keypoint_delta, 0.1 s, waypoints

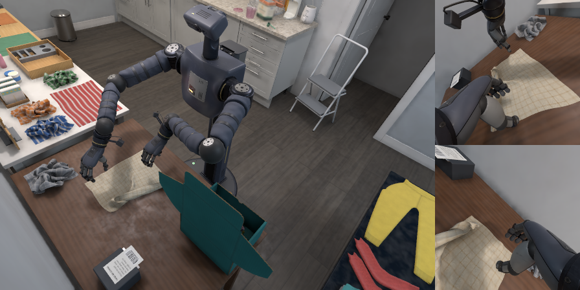R -423 961 713, 4 100 -3, -51 -1 -86, 58, tips 15 10 125, 21 83 125, 4 83 125, -12 83 122, -28 86 109. L -209 961 831, -3 100 4, 71 -1 70, 58, tips 15 -10 125, 21 -83 126, 4 -83 125, -13 -84 121, -28 -85 109. Base. Camera 1057, 8 71 70, 99 -11 0

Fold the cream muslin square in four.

R484512508501499505500500495t500500500i500501500m500500500r499500501l500500500 L471512532491500500503500500t500500500i500501500r500500501l500500500 B500500500
